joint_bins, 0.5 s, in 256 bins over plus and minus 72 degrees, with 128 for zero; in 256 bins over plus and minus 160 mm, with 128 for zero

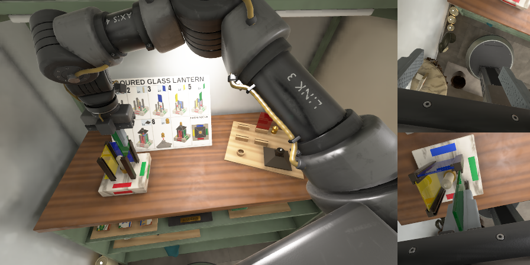R joints 123 -13 -113 77 -68 35 16, 514 63 190, 4 -1 -100, -27 -96 0, 2. L joints -1 144 59 131 -71 60 167, 297 272 407, 16 7 -98, -13 -99 -9, 110. Torso joints 690. Base. Head -21 44. Camera 126 -30 540, 67 -26 -69, -37 -93 0

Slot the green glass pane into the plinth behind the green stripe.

112 127 124 130 133 114 131 1 128 128 128 128 128 128 128 255 128 128 128 128 128 128
